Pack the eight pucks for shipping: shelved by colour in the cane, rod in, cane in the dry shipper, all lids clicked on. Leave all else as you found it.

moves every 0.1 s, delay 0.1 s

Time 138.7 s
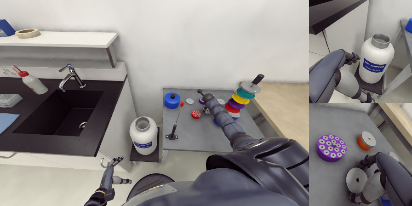C549 R611668380501600501592499539063t515505624i524583626m506583625r490541566l479539560e598611290 L464655271554577534553500415096t515512623i521394624m504394625r487393622l472396602e436608156 E479549

Rt501512500i499495499m500496499r500500498l500501498
Rt501520499i499490499m500492498r500500497l501500497
Rt501522498m500490498l501500497
R501498499t502523498i499490500m500489498r500500497l501501497
R501492499i499490499r500500497l501501498
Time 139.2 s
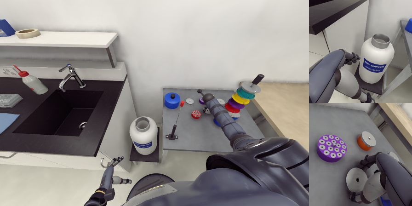C549 R611668380501600501592499539061t515507625i524582625m506582625r490541563l479539557e598611290 L464655271554577534553500415096t515512623i521394624m504394625r487393622l472396602e435608156 E479549

R500482500500499499500l500500498
R497475499t501522498r500500497l500500498
R488475495500498500500
R479479491500496500500r500501497l500501498
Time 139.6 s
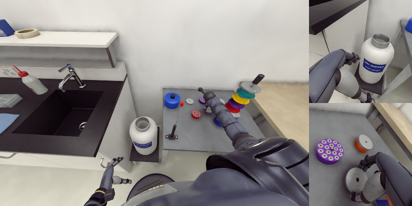C549 R611662380502600501592498540060t515507625i524582625m506582625r490540560l479540554e599610288 L464655271554577534553500415096t515512623i521394624m504394625r487393622l472396602e435608155 E479549

R467485486500494500500
R458490483500493500500e500505489
R455493482500492500500r499501498l500501499
R457494483500493500500
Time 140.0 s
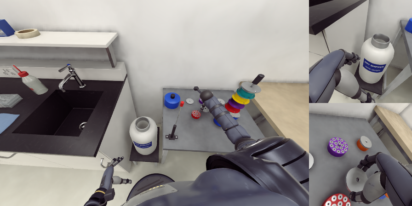C549 R598655374502600501588498547060t515507625i524582625m506582625r490541558l479541552e600612284 L464655271554577534553500415096t515512623i521394624m504394625r487393622l472396602e435608155 E479549

R468497487499494500500
R481498493
R491500497
R497500499500499501500
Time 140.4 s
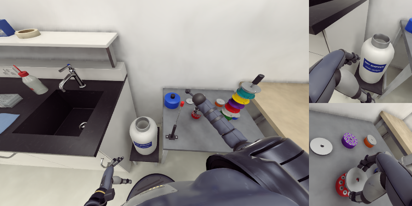C549 R584653368502600501584497555060t515507625i524582625m506582625r490542556l478542551e599614282 L464655271554577534553500415096t515512623i521394624m504394625r487393622l472396602e435608155 E479549

hold
hold
hold
hold
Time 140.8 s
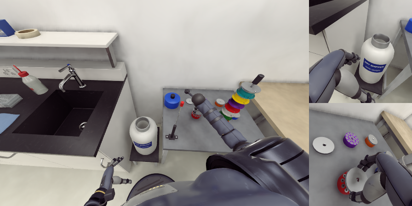C549 R583653368501600501583498555060t515507625i524582625m506582625r490542556l478542551e598614281 L464655271554577534553500415096t515512623i521394624m504394625r487393622l472396602e435608155 E479549

hold
R501500500
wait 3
R500503500t500519499i499492500m500491499r500501499l500500499
R501507500500500501500t500516499i500493500m500492499
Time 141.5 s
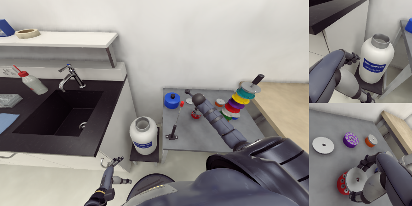C549 R583654368501600501583498555060t515507625i524582625m506582625r490542556l478542551e598614281 L464655271554577534553500415096t515512623i521394624m504394625r487393622l472396602e435608155 E479549

R501511500t500515499m500493499
R501512501500500501500t500514499
R500512501t500513499i499494499
R500510500t501519498i499491499m500490498r500500501l501500501
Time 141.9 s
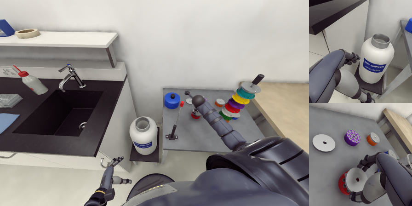C549 R584658368500600501583499555061t515507625i524583626m506583626r490543555l478542550e598615280 L464655271554577534553500415096t515512623i521394624m504394625r487393622l472396602e435608155 E479549

R500510500t502537493i498483498m500482495r500500502l501500502
R500510500t505554483i497473495m499473491
R500511500t505556481i497471494m499472491l501500500
R500513499t506557479i497471493m500471490r500500499l500500499e499500500
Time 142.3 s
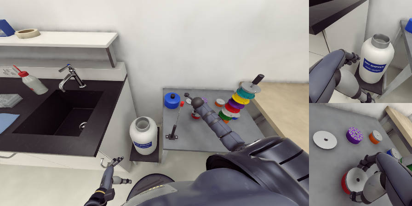C549 R584662369500600501583499555059t514508624i524582625m506582625r490543557l478542552e597616280 L464655271554577534553500415096t515512623i521394624m504394625r487393622l472396602e435608156 E479549

R500515499t507557479m500471491
R500517499i497470493
R500517499498500501500
hold
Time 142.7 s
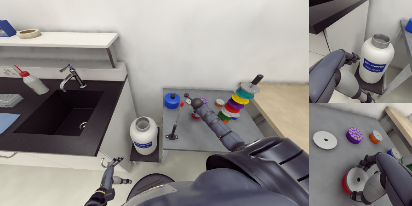C549 R584663370500600503583498555058t513509624i524581625m505582625r490543556l478542551e597616281 L464655272554577534553500415096t515512623i521394624m504394625r487393622l472396602e436608157 E479549

Rt507555481i497473494m501473492r500501499
Rt507553483i497474495m501474493
Rt504541491i498480497m501480496
R500511499t501515499i499493499m500493499r500499500
R500506499t500499500i500501500m499500500
R500503499t500498500i500502500m499502500
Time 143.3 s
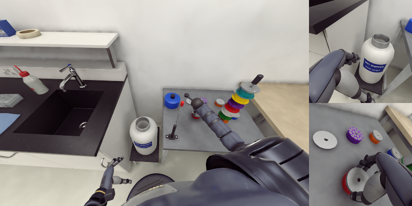C549 R584663369500600502583499555060t513507624i525581625m505582625r490543556l478542551e597616281 L464655272554577534553500415096t515512623i521394624m504394625r487393622l472396602e436608156 E479549

R500499499t500498500i500503500m500503500
R499492499t500497499i500504500m500504500
R499486499t501491499i499512500m501512500r500498503l500499504
R497481497502499501500t502491500i499512500m501512501r500498506l500499503
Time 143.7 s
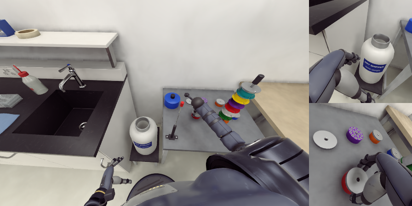C549 R584661368500600501583500555067t513504624i525586625m504586625r490542556l478541551e597616280 L464655271554577534553500415096t515512623i521394624m504394625r487393622l472396602e435608155 E479549

R494477495504498504500t502495500i499507500m501506500r500499505l501498506
R488476488508497507500t501500501i499501500m501500500r500500503l501500503
R482476482513496511500t500502501r500500502l500500503e513500469
R477477477516494514500i500499500r500500502l500500502
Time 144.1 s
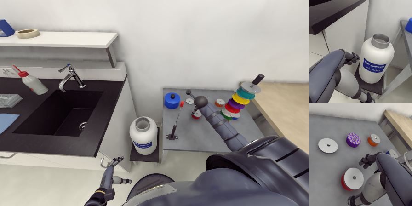C549 R579652365492599510581501558083t515497624i524595625m506594625r490540562l479540557e600615276 L464655271554577534553500415096t515512623i521394624m504394625r487393622l472396602e435608155 E479549

R475477476518493515500t500502500r500500502
R473478475518493515500r500500502
R473478476518493515500r500500502l501500501
R474479476518493515500r500500502e497497448
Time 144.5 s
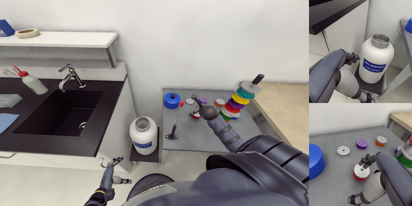C549 R568641355468589532575502567080t515500624i524594625m506594625r490540564l478540558e604616257 L464655271554577534553500415096t515512623i521394624m504394625r487393622l472396602e435608155 E479549

R476481478517494514500l500499501e495495451
R482485483513495511500e493496463
R488491489509497507500e494498476
R494496495504498504500e497499488
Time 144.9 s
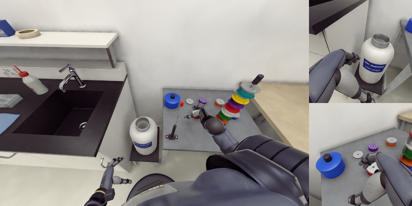C549 R558633347450573547568500573080t515500624i524594625m506594625r490540566l478539560e602614237 L464655271554577534553500415096t515512623i521394624m504394625r487393622l472396602e435608156 E479549

Re499500496
R500501501500500500500
hold
R500500500
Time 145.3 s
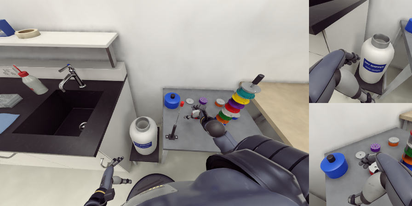C549 R557632347448571548568500574080t515500624i524594625m506594625r490540566l478539560e601614234 L464655271554577534553500415096t515512623i521394624m504394625r487393622l472396602e435608155 E479549

hold
R500505500e502503500 L500505500e500504500
R500513500e502511500 L500513500e500512500
R500520500e500519499 L500520500e500519500
R500525500e498522498 L500524500e500522500
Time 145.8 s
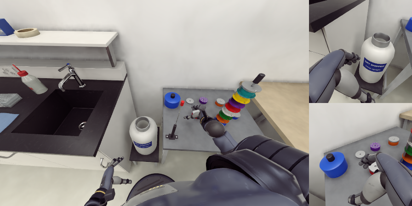C549 R557633347448571548568500573080t515500624i524594625m506594625r490540566l478539560e601614234 L464655271554577534553500415096t515512623i521394624m504394625r487393622l472396602e435608156 E479549

R500525500e498522498 L500525500e501522501
R500522500e499521499 L500522500e500521500
R500520500e500520500 L500520500e500521500
R500519500e501520500 L500519500e500521500
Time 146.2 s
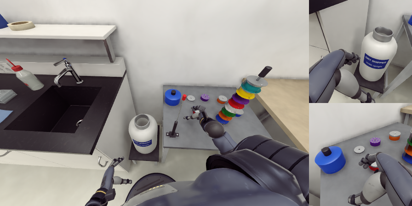C549 R557634347448571548568500574080t515500624i524594625m506594625r490540566l478539560e600615233 L464657271554577534553500415096t515512623i521394624m504394625r487393622l472396602e436608156 E479549

R500515500e503520502 L500515500e500520500
R500508500e503513502 L500508500e499513499
hold
hold
